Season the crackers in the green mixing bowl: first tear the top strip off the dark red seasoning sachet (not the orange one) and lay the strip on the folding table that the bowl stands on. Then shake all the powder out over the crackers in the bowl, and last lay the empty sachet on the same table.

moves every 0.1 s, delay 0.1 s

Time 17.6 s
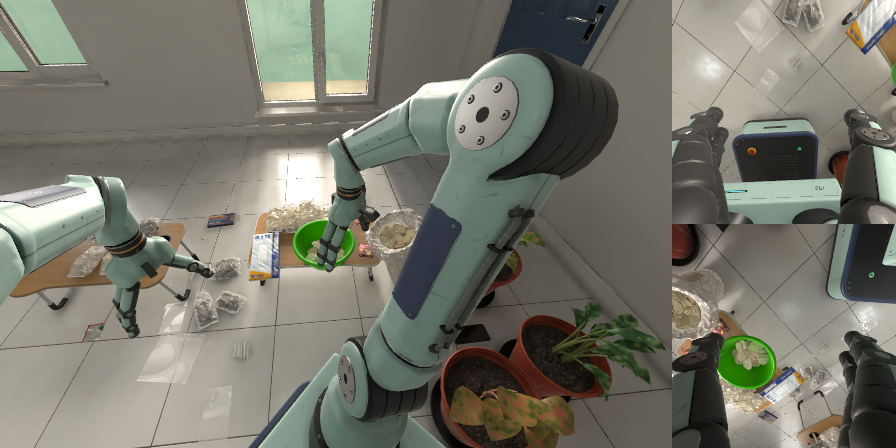C544 R507643379500600500437500423153t500408677i515590678m485590678e541528311 L404639333500600500563500577153t500592677i515409678m485409678e436539257

hold
R500502500 L500502500
R500508500e500508500 L500508500e500508500
R500516500e500517500 L500516500e500517500
R500523500e500522500 L500523500e500522500
R500527500e499522503 L500527500e500523502
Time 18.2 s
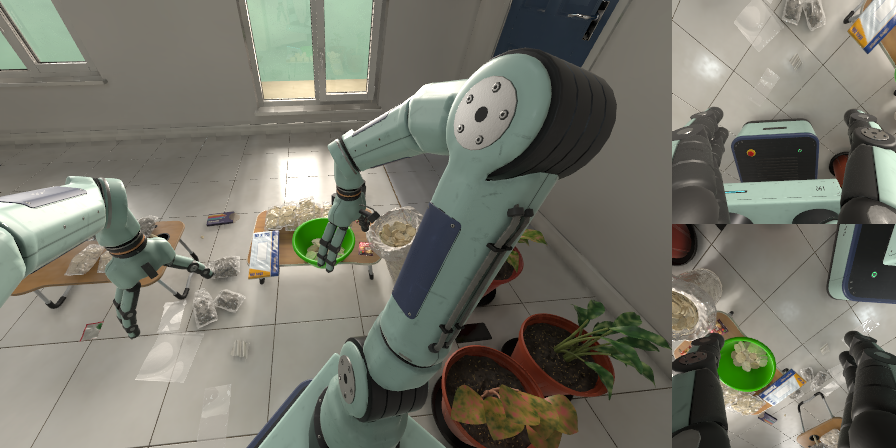C544 R507643379500600500437500423153t500408677i515590678m485590678e541526311 L404640333500600500563500577153t500592677i515409678m485409678e436538257

R500525500e500521502 L500525500e500522501
R500521500e500521500 L500521500e500521500
R500519499e500521499 L500519500e500521499
R500521500e500521499 L500521500e500521500
R500521500e500521500 L500521500e500521500
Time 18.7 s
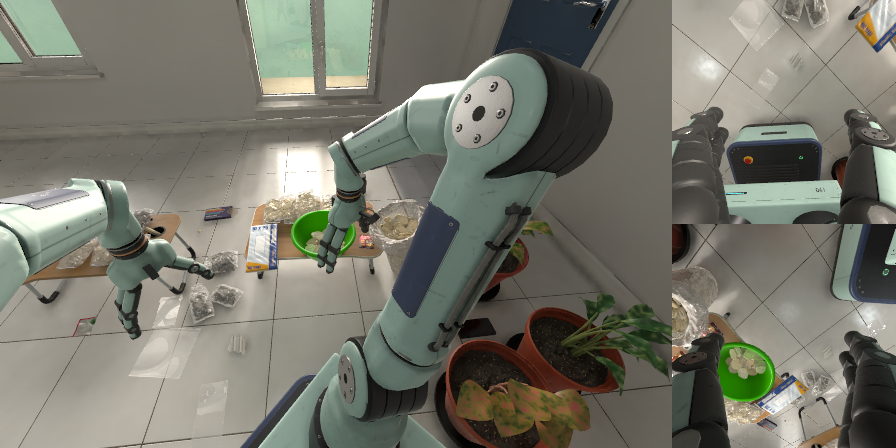C544 R507644379500600500437500423153t500408677i515590678m485590678e541528312 L404641333500600500563500577153t500592677i515409678m485409678e436539257

R500518500e501521498 L500518500e500520499
R500512500e501518496 L500512500e500517498
R500504500
hold
hold
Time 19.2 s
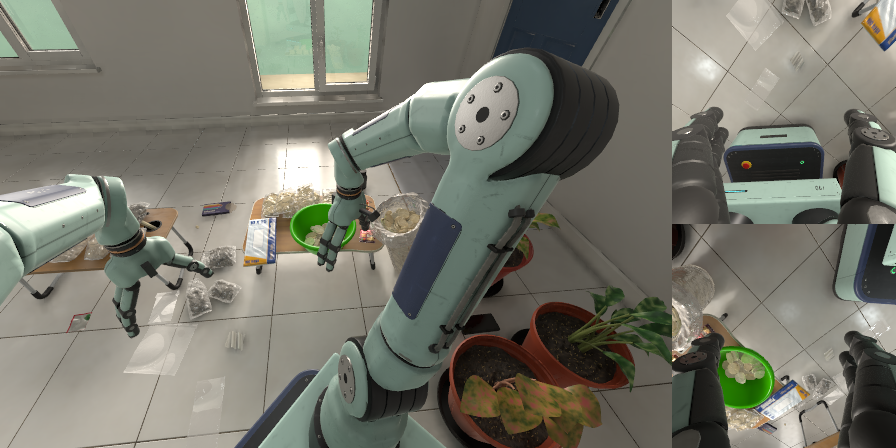C544 R507642379500600500437500423153t500408677i515590678m485590678e541528311 L404639334500600500563500577153t500592677i515409678m485409678e436539257

hold
hold
R501502504500504500500t500502500i500498500m500498500
R503503509500509500500t500506500i500494500m500494500
R505505514500514500500t500509500i500491500m500491500
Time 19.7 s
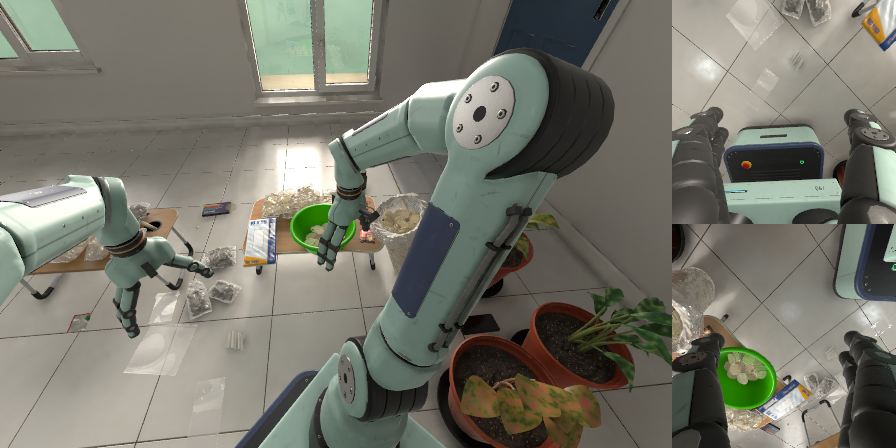C544 R507643380500600500433500425153t500410677i515589678m485589678e541528312 L404639334500600500563500577153t500592677i515409678m485409678e436539257

R506505517500517500500t500510500i500490500m500490500
R507506518500518500500t500510500i500490500m500490500
R507506519501519500500t500508500i500490500m500490500
R507507518501519500500t500506499i500490499m500490499
R507506518500518500500t500506499i500490499m500490499
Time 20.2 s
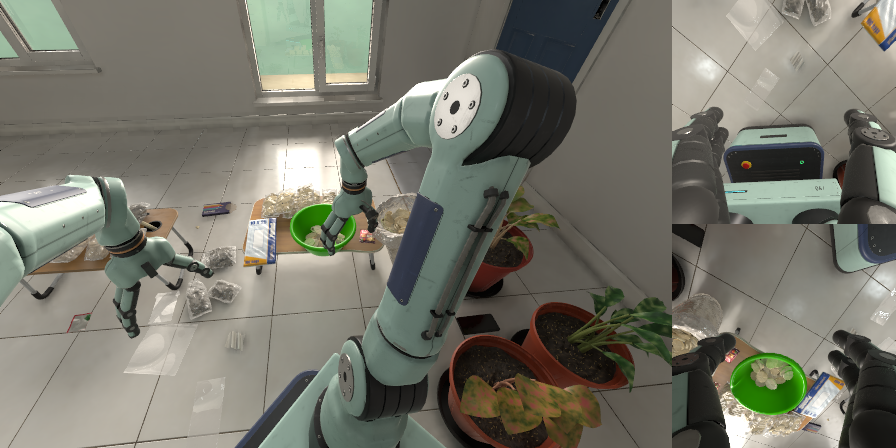C544 R510646389500600500415500448128t500424677i515574679m485574679e539529319 L404639333500600500563500577153t500592677i515409678m485409678e436539257

R507506518500518500500t500506500i500489500m500489500
R507506518500519500500t500507500i500489500m500489500
R506506518501519500500t500508500i500489500m500489500
R506506519501518500500t500509500i500489500m500489500
R507506519500518500500t500509500i500495500m500495500
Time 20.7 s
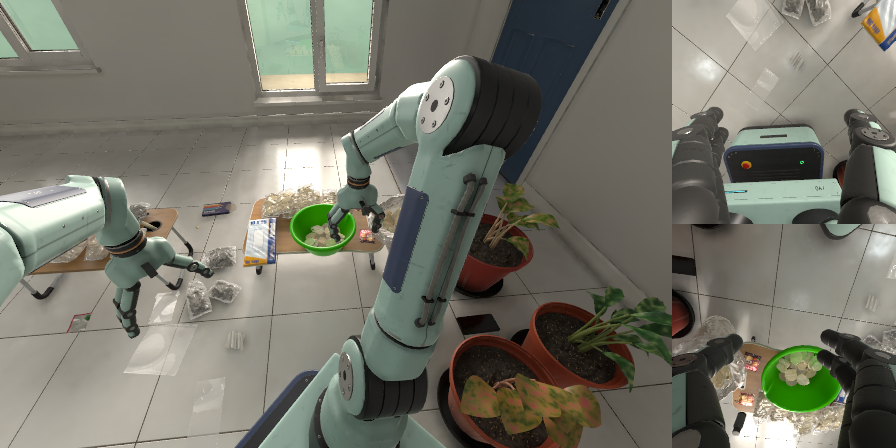C544 R514649399500600500401500484099t500435677i515556678m485556678e538532327 L404639333500600500563500577153t500592677i515409678m485409678e436539257

R507506519500519500500t500509500i500495500m500495500
R507506518501519500500t500509500
R507506518501518500500t500499500i500497500m500497500
R507506518500518500500t500511499i500489499m500489499
R507507518500518500500t500502500i500499500m500499500
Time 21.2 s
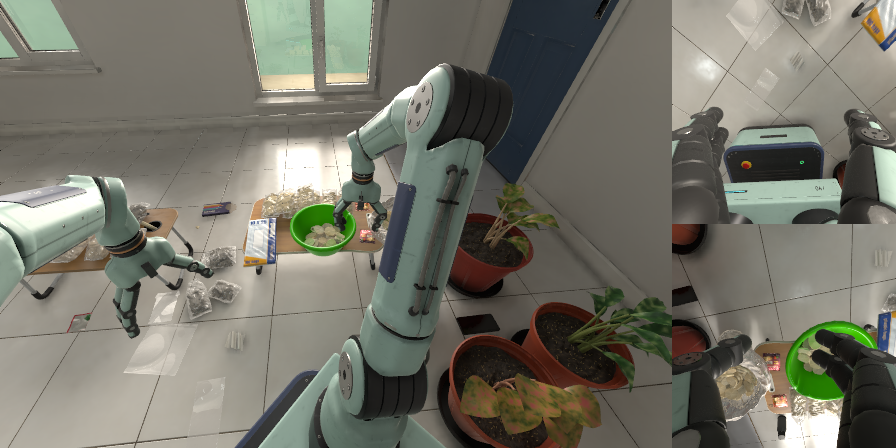C544 R518653410500600500402500518083t500444677i515550678m485550678e536536336 L404639334500600500563500577153t500592677i515409678m485409678e436539257

R506506518501518500500t500507500i500497500m500497500
R506506519501519500500t500499500i500505500m500505500
R507506519500519500500t500499500i500504500m500504500
R507506518500518500500
R506506518501518500500
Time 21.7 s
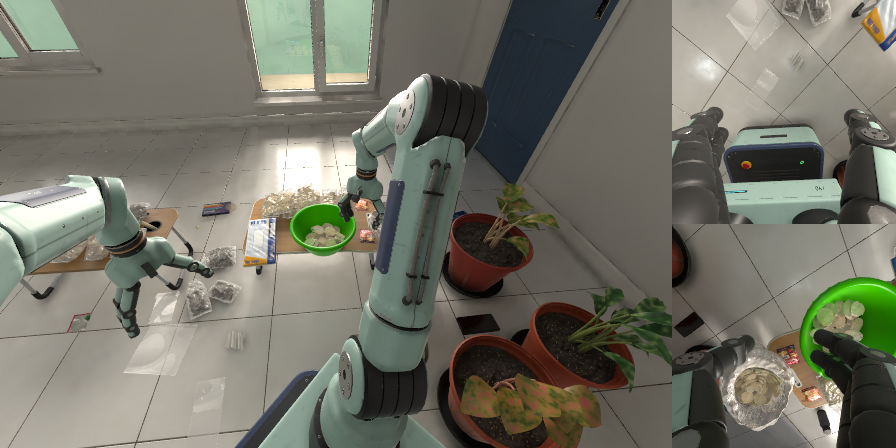C544 R521656420500600500414500551077t500449676i515549678m485549678e535540344 L404639333500600500563500577153t500592677i515409678m485409678e436539257

R507506519501519500500
R507506519500518500500
R506506518500518500500
R506506518501519500500
R507506518501518500500
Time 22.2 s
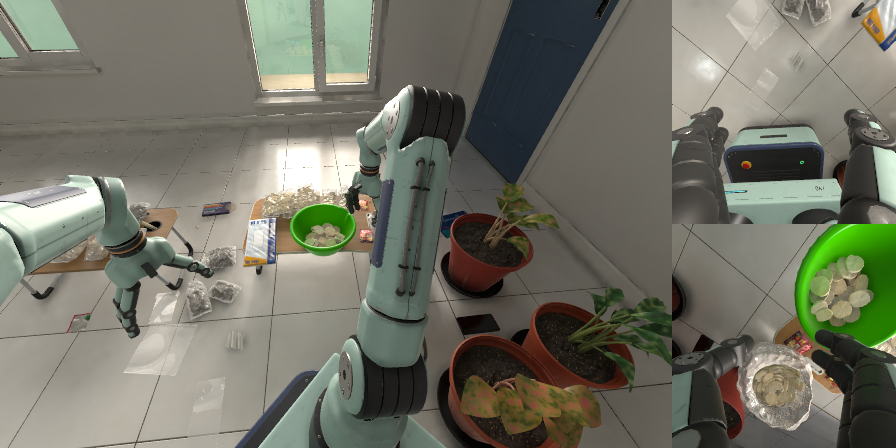C544 R525660430500600500437500578079t500449676i515550678m485550678e533546352 L404639333500600500563500577153t500592677i515409678m485409678e436539257

R507506518500518500500
R507507518500519500500
R506508519501519500500
R507508519501518499500
R507508518500518500500
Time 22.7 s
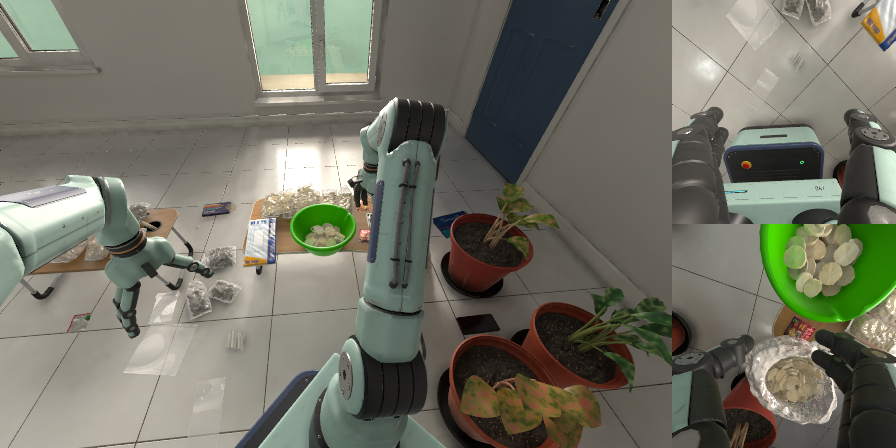C544 R528663440500600500468500595079t500449676i515550678m485550678e530552360 L404639333500600500563500577153t500592677i515409678m485409678e436539257

R506509518500518500500
R507510518501519500500
R506513518501518500500
R507519517501516500500
R505526514500513500500
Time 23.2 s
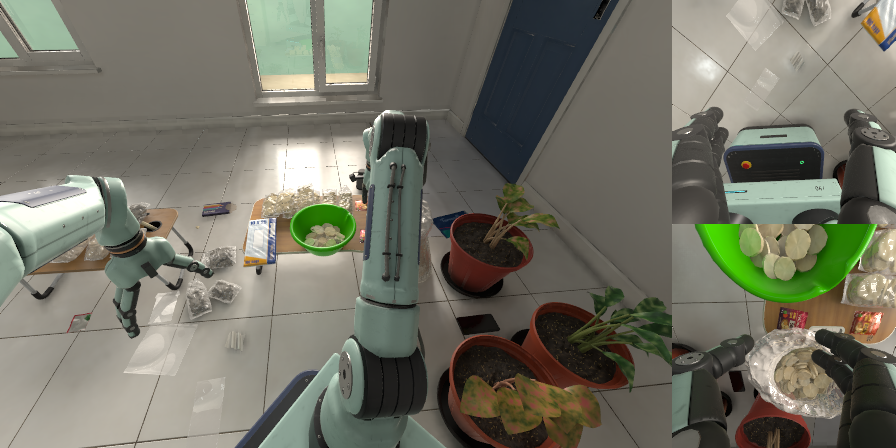C544 R532669450500600500501500600079t500449676i515550678m485550678e528561368 L404639334500600500563500577153t500592677i515409678m485409678e436539257

R503526508500508500500
R501521502501503500500
R500511500
R500503500
hold
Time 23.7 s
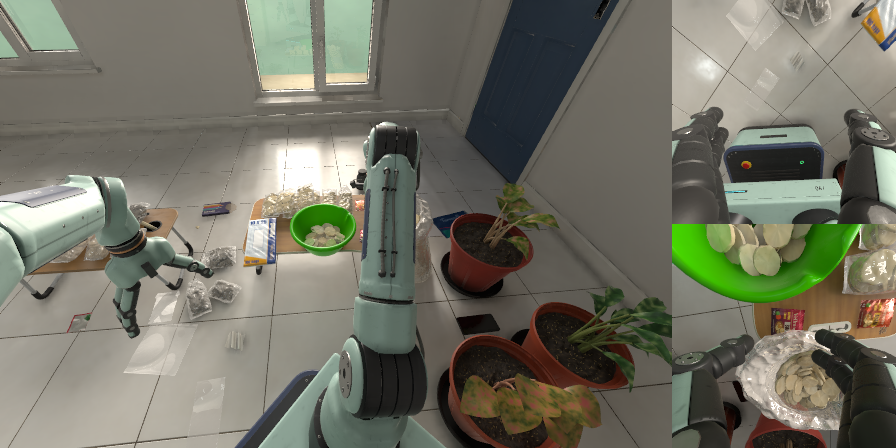C544 R533680453500600500511500599079t500449676i515550678m485550678e527569374 L404639333500600500563500577153t500592677i515409678m485409678e436539257

hold
R499509499
R499519498
R499529497
R500534497
R500535498
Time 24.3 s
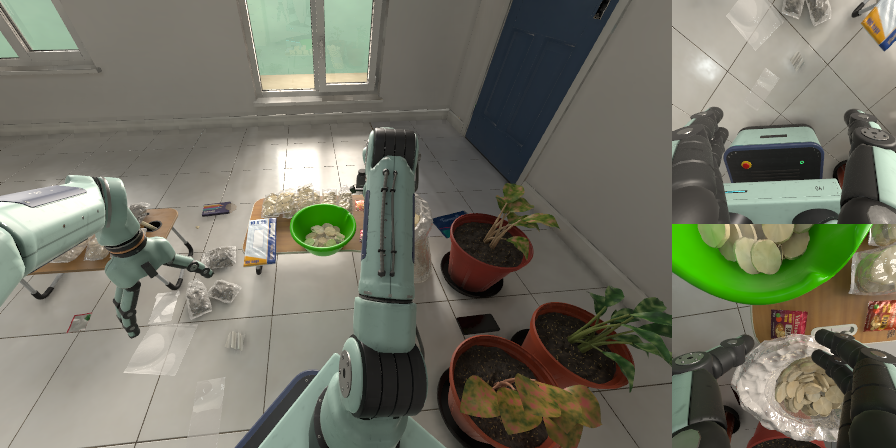C544 R532687452500600500511500599079t500449676i515550678m485550678e527572375 L404639334500600500563500577153t500592677i515409678m485409678e436539257

R500533499e504517508
R499531499
R500529500
R500524500m500501501
R501517500
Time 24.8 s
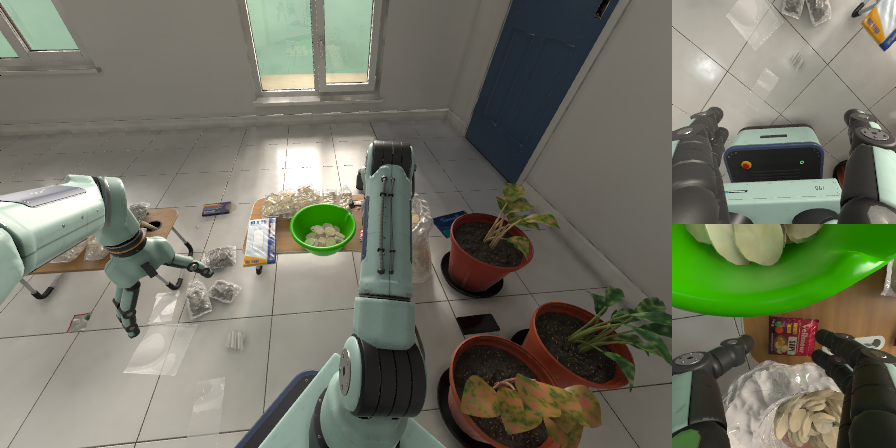C544 R532704451500600500511500599079t500449676i515550678m485550678e528581380 L404639333500600500563500577153t500592677i515409678m485409678e436539257

R500511500
R500507500
R500506500
R500507499m500499500
hold
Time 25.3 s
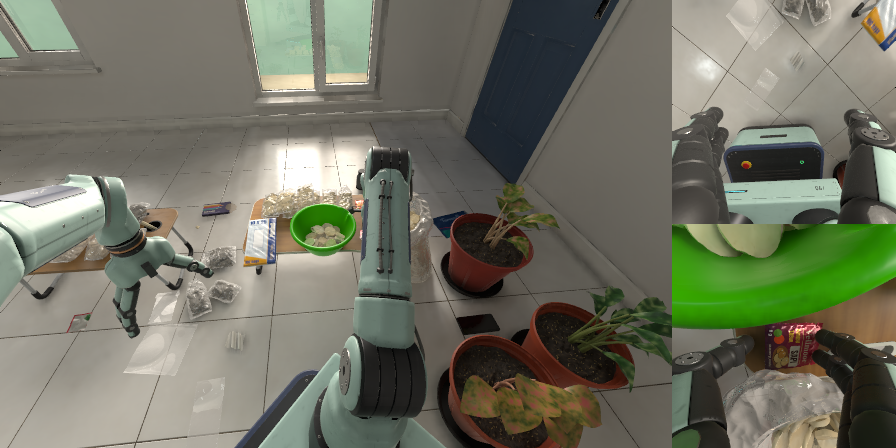C544 R532710452500600501511499599080t500449676i515551678m485551678e528585382 L404639334500600500563500577153t500592677i515409678m485409678e436539257

Ri500499501
hold
hold
hold
R500504499t500503500 Lt500497500i500503500m500503500
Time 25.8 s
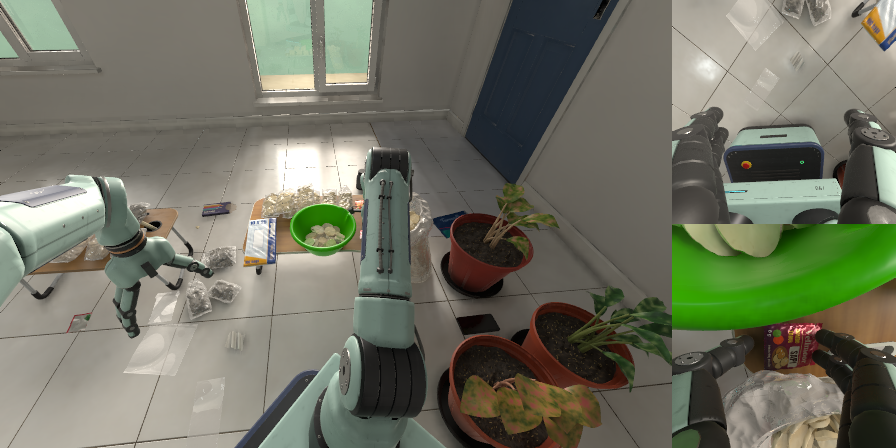C544 R532710452500600501511499599080t500448676i515550678m485551678e528585382 L404639334500600500563500577153t500592677i515409678m485409678e436539257

R501502501t500506500i500496500m500496500 Lt500494500i500506500m500506500
R501502502 Lt500491500i500509500m500509500
R501502502t500505500i500495500m500495500 Lt500490500i500510500m500510500
R501502502t500505500i500495500m500495500 Lt500490500i500510500m500510500
R501502502t500505500i500495500 Lt500492500i500510500m500510500
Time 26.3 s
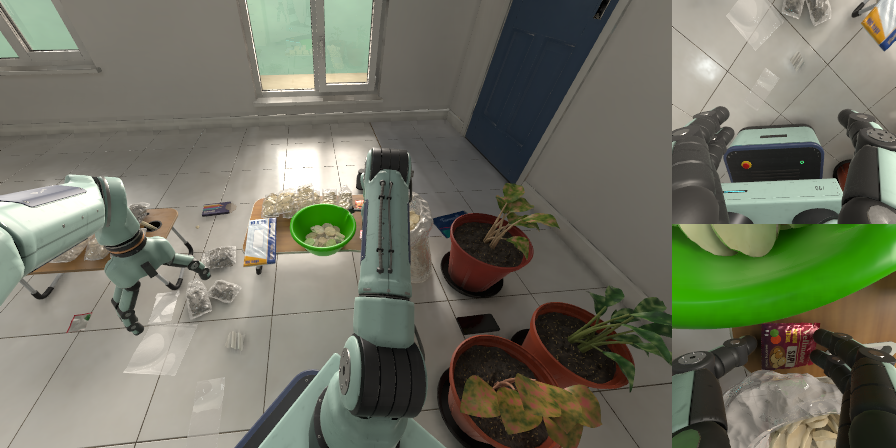C544 R532710453500600501511499599072t500453676i515547678m485547678e528586382 L404639334500600500563500577141t500582677i515419678m485419678e436539257

R500502502t500505500i500495500m500496500 Lt500494500i500510500m500510500
R500502502t500505500i500495500m500495500 Lt500494500i500511500m500511500
R501502502t500505500i500495500 Lt500494500i500511500m500511500
R501502502t500505499i500495499m500495499 Lt500493500i500511500m500511500
R501501503500498500500t500506499i500495499m500495499 Lt500493500i500511500m500511500
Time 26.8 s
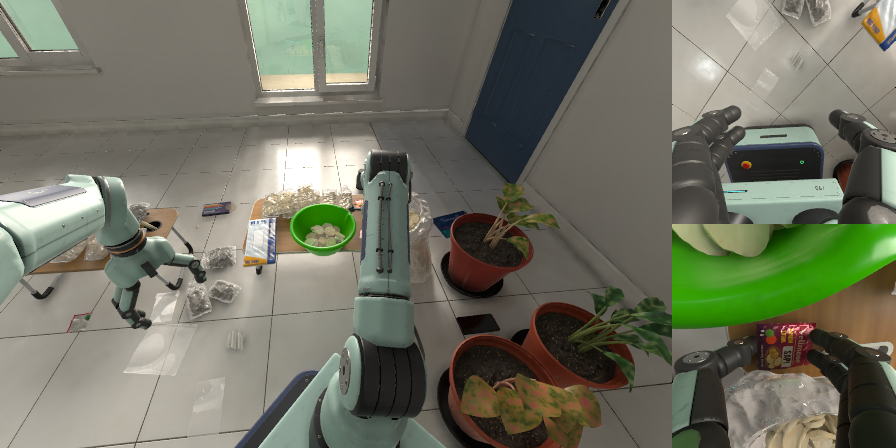C544 R533710454500600501511499599062t500458677i515542678m485542678e528587383 L404639334500600500563500577113t500571677i515436678m485436678e436539257

R501501504500496500500t500507499i500494499m500495499 Lt500492500i500511500m500511500
R501500506500494500500t500507499i500494500m500495500 Lt500492500i500510500m500510500
R500499507500493500500t500507499i500494500m500494500 Lt500491500i500505500m500505500
R500498508500493500500t500508499i500493500m500494500 Lt500491500i500504500m500504500
R500498508500493500500t500508499i500492499m500493499 Lt500491500i500502500m500502500
